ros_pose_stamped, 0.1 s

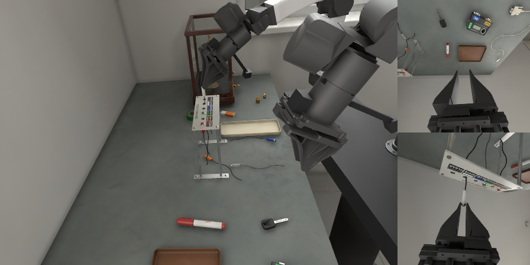R 505 -210 1050, 82 18 -54, -25 97 -6, 12. L 368 230 1090, 50 0 -87, 0 100 -1, 25. Camera 554 592 1445, -1 -81 -58, -99 9 -11
right_pose: {position: {x: 0.5051, y: -0.2096, z: 1.0498}, orientation: {x: -0.125, y: 0.869, z: 0.036, w: 0.478}}
right_gripper: {position: 0.0118}
left_pose: {position: {x: 0.3675, y: 0.2299, z: 1.0900}, orientation: {x: -0.003, y: 0.966, z: -0.003, w: 0.258}}
left_gripper: {position: 0.0249}

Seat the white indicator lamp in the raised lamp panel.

right_pose: {position: {x: 0.5062, y: -0.2130, z: 1.0318}, orientation: {x: -0.116, y: 0.869, z: 0.039, w: 0.480}}
right_gripper: {position: 0.0091}
left_pose: {position: {x: 0.3674, y: 0.2300, z: 1.0900}, orientation: {x: -0.002, y: 0.966, z: -0.003, w: 0.259}}
